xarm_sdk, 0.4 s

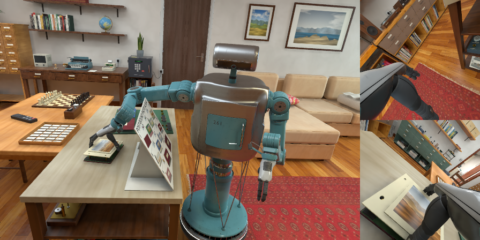R 398 -569 826, 0 -2 -100, 16 -99 2, 96, tips 15 -23 117, 21 118 117, 4 116 119. L 368 195 760, -17 0 -99, -99 0 17, 96, tips 15 12 123, 21 -106 124, 4 -106 125. Base. Camera 1285 31 1388, -91 -22 -36, -26 96 6
right.set_servo_cartesian([398.2, -569.0, 826.0, 178.6, 0.0, 9.3])
right.set_gripper_position(850)
right.move_thumb(14.5, -23.4, 116.6)
right.move_index(21.4, 117.5, 116.6)
right.move_middle(4.1, 116.3, 118.8)
left.set_servo_cartesian([368.3, 194.7, 759.6, 170.4, -0.1, -90.0])
left.set_gripper_position(850)
left.move_thumb(15.1, 12.0, 123.1)
left.move_index(21.2, -105.7, 124.2)
left.move_middle(4.1, -106.2, 125.3)
base.move(0.0, 0.0, 0.0)

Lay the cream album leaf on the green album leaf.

right.set_servo_cartesian([388.4, -570.4, 838.7, 178.8, 1.1, 9.3])
right.move_thumb(15.5, -20.4, 117.6)
right.move_index(21.3, 111.6, 118.8)
right.move_middle(4.1, 112.9, 119.4)
base.move(-0.1, 0.1, 0.0)
